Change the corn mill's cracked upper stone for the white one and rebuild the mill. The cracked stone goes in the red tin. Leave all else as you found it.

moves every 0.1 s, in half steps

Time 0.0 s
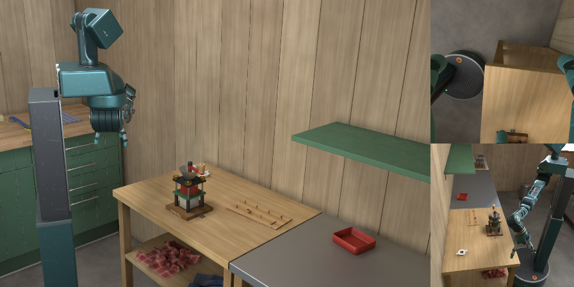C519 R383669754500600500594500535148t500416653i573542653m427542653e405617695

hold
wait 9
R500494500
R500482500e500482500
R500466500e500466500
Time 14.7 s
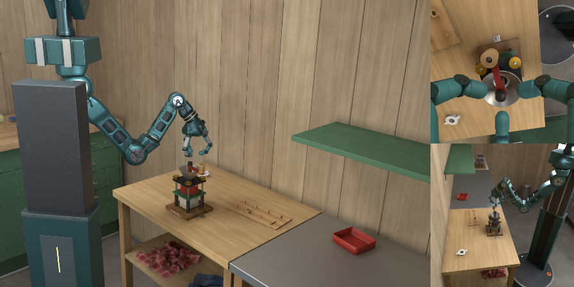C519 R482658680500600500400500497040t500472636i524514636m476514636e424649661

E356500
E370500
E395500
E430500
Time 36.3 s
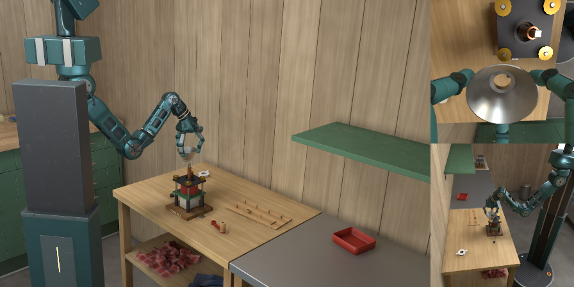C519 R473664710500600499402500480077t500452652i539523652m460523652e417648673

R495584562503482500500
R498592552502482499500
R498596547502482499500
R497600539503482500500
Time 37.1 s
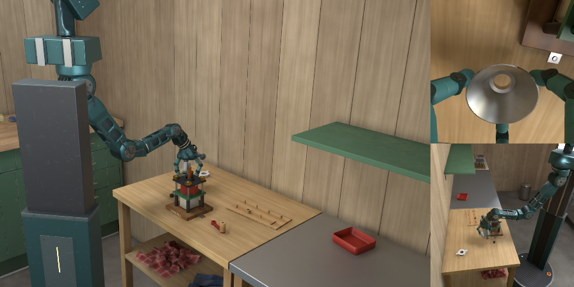C519 R472705730500600500410500457077t500452652i539523652m460523652e411651674

R499558520502496499500
R499542511502498499500
R500530503i491496499m509495498
R502516499i491496499
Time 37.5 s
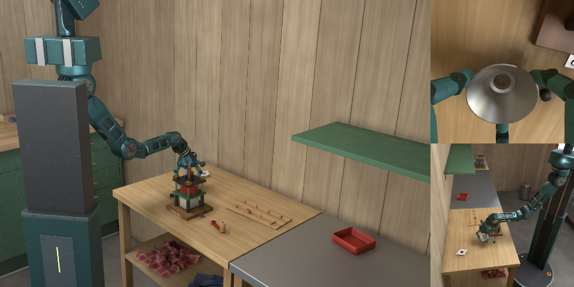C519 R472714732500600500410500455076t500452652i539523652m460523652e411650676

Ri491497499
Ri491496499
Ri491496499
R499500498t500504500i493497499m507496499
Rt500501500i498499500m502499500
Rt500499500i501500500m499500500
Rt500499500i501501500m499501500
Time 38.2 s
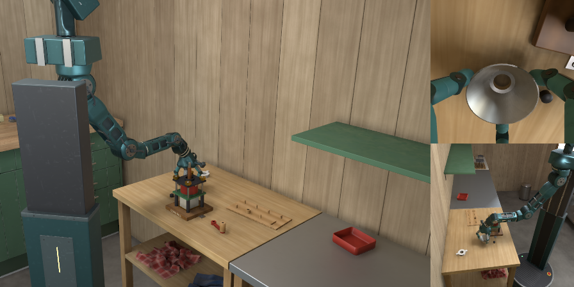C519 R472714732500600500410500456078t500451652i540523653m459524652e411650675

Rt500498500i502501500m499501500
Rt500498500i502501500m498501500
Rt500494500i506504500m495503500
Rt500490500i511506500m490506500
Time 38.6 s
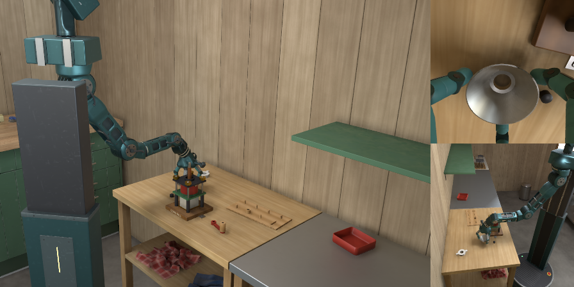C519 R472714732500600500410500456082t500449652i542524653m457525652e411650675

Rt500485500i514508500m487508500
Rt500486500i514508500m487508500
Rt500491500
hold
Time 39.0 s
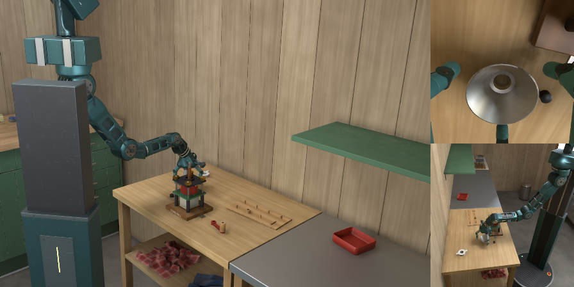C519 R472714732500600500410500456118t500432652i558534653m442533653e411650675

hold
hold
hold
hold
R500496500
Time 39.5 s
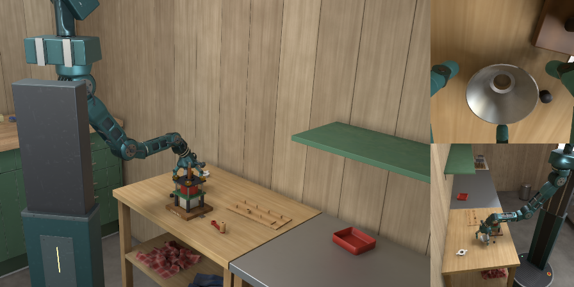C519 R472714732500600500410500456121t500431653i560534653m441534653e411650675

R500484500
R499468498500502500500
R496454493500510500500
R493450485500518500500
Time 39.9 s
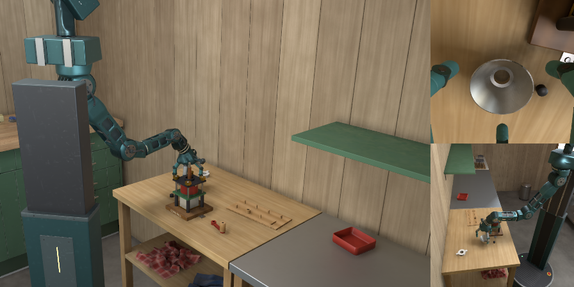C519 R471708731500600500409501458121t500431652i560534653m441534653e411650675

R489450475500528500500
R487452469500532500500
R483456468500534500500
R483460468498536501500
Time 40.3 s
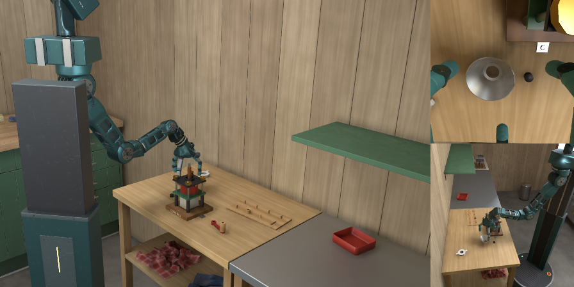C519 R469699726501600501403501476121t500431652i560534653m441534653e408653673

R481464466498536501500
R483462468498534501500
R480458467498534501500
R481456466498534501500
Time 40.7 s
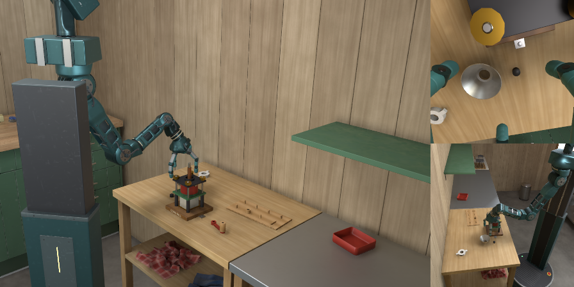C519 R465689718501600501400501505121t500431652i560535653m441534653e406654672

R484460469498526501500
R488468476498518501500
R494492487500510500500
R496514495
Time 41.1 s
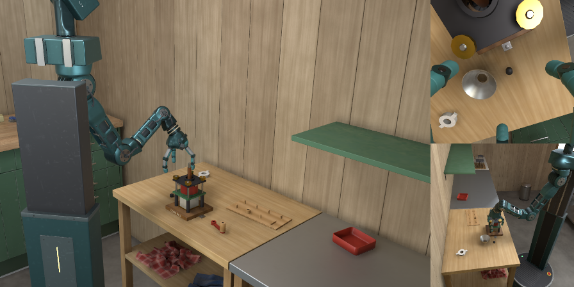C519 R462683713501600501402500520121t500431652i560535653m441534653e406654671

R499516498
hold
hold
hold
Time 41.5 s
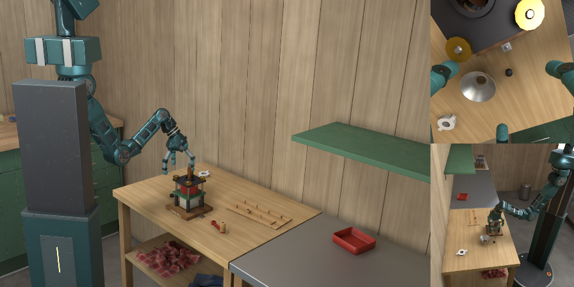C519 R462685713501600501402500520121t500431652i560535653m441534653e405655670

R480500486
R462500472
R466500461
R485500449
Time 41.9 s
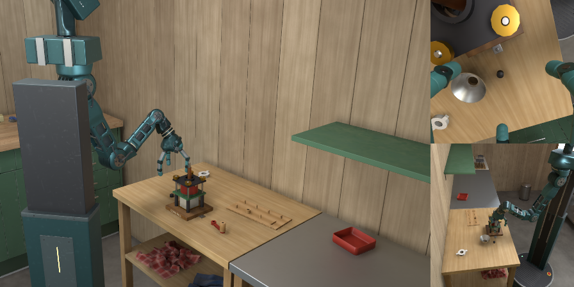C519 R456685710501600501402501518119t500434653i560535653m441534653e401657666

R512502450
R534500466t500496500
R546502492498502501500t500493499
R545502519t500492499
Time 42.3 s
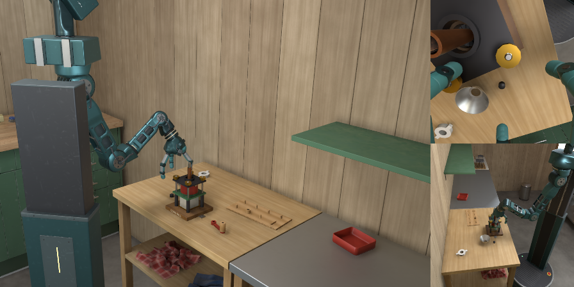C519 R460685702500600500402500520118t500435653i560535653m441534653e402658664

R528500539t500492499
R503500550t500496499
R477500541
R460498521t500503500
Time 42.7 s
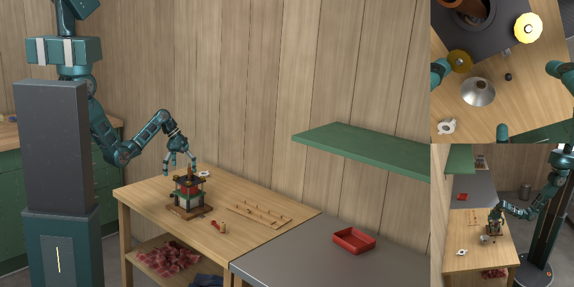C519 R462686711500600500402500520127t500423651i560535653m441534653e405655669

R457498493t500505501
R464498470t500509502
R482500452t500509502
R504502441t500507501
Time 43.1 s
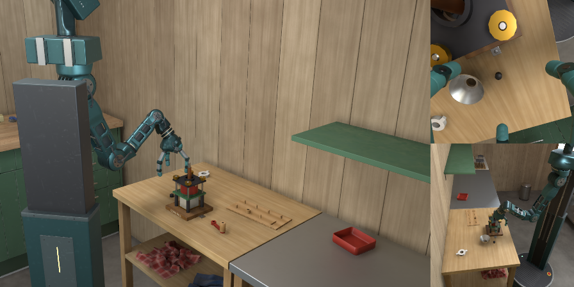C519 R456685709501600500401501517119t500434653i560535653m441534653e400658665

R530502455
R548502482t500497500
R547502515t500493500
R534500537t500491499
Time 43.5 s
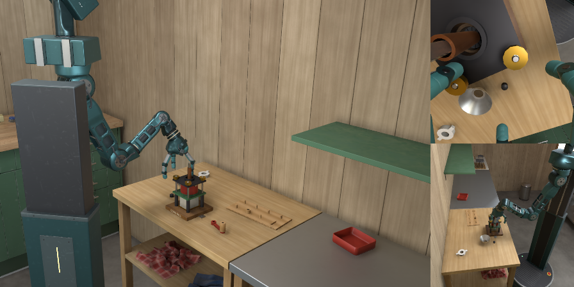C519 R464685703500600500402500521120t500432653i560535653m441534653e404657665

R517500538t500493499
R504500520t500498500
Rt500501500
hold
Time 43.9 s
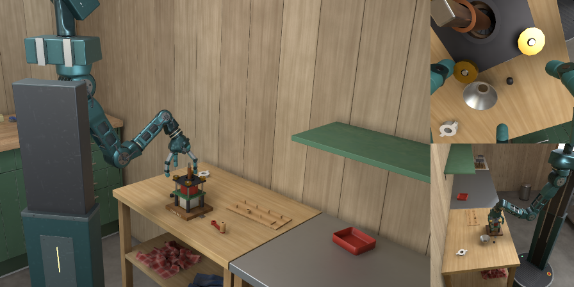C519 R465685707500600500402500520123t500428652i560535653m441534653e406655668

Rt500502500
Rt500503500
R494500508t500503500
R478500524t500503501
